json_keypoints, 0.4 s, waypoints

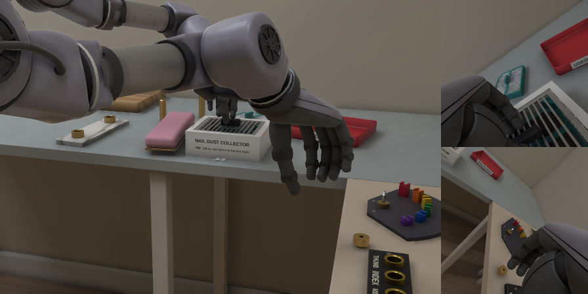R 322 -347 129, 10 -14 -98, 99 1 10, 37, tips 15 21 124, 23 73 126, 5 73 125, -13 73 122, -34 74 110. L 666 80 83, 11 -2 -99, -90 -43 -9, 20, tips 15 -29 125, 22 -63 126, 5 -64 126, -12 -65 122, -32 -66 109. Base. Camera -298 -728 395, 72 62 -30, 65 -76 1
{"right": {"points": [309.9, -329.6, 247.6, 294.3, -347.0, 126.5, 350.7, -346.4, 132.4], "thumb": [15.4, 21.2, 124.4], "index": [22.8, 73.1, 125.7], "middle": [5.0, 72.7, 125.3], "ring": [-13.1, 72.8, 121.8], "little": [-33.7, 73.9, 109.6]}, "left": {"points": [653.0, 82.3, 201.9, 648.3, 71.1, 80.9, 684.0, 88.3, 84.5], "thumb": [15.3, -28.6, 124.9], "index": [21.8, -62.8, 125.9], "middle": [5.0, -64.0, 125.6], "ring": [-12.4, -65.0, 121.7], "little": [-32.0, -65.8, 109.2]}, "base": [0.0, 0.0, 0.000]}

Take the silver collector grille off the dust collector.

{"right": {"points": [310.3, -329.9, 247.4, 294.5, -347.3, 126.3, 351.1, -346.7, 132.2], "thumb": [15.5, 20.9, 124.5], "index": [22.7, 73.1, 125.7], "ring": [-13.3, 72.7, 121.8], "little": [-33.9, 73.8, 109.6]}, "left": {"points": [652.4, 82.2, 193.1, 656.8, 75.2, 72.9, 674.7, 83.8, 74.8], "thumb": [15.3, -37.5, 124.4], "index": [20.6, -53.6, 125.9], "middle": [5.0, -54.2, 125.2], "ring": [-12.1, -56.9, 121.7], "little": [-30.4, -57.8, 109.2]}}
